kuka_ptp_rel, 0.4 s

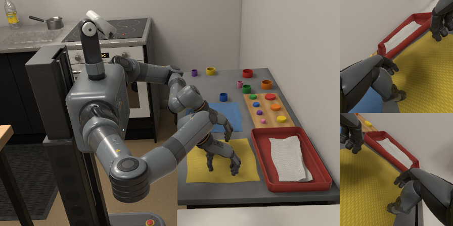R joints 54 82 -53 128 -124 70 -114, 481 -169 37, 0 0 -100, 100 -2 0, 59, tips 16 9 124, 27 84 125, 6 85 125, -16 85 121. L joints 53 45 -65 130 30 -96 85, 487 15 37, 1 0 -100, -100 2 -1, 59, tips 17 -9 123, 27 -85 125, 6 -85 125, -16 -85 121. Torso joints 543. Base. Camera 353 -1098 829, -4 86 -51, 100 1 -7

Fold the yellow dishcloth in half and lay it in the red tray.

R: PTP_REL {A1 -1.16, A2 -0.33, A3 -0.90, A4 -0.24, A5 -1.85, A6 -1.11, A7 0.49}
R: GRIP(59.5)
L: PTP_REL {A1 -0.60, A2 -0.80, A3 -1.33, A4 -1.17, A5 -1.61, A6 0.63, A7 0.69}
L: GRIP(59.9)
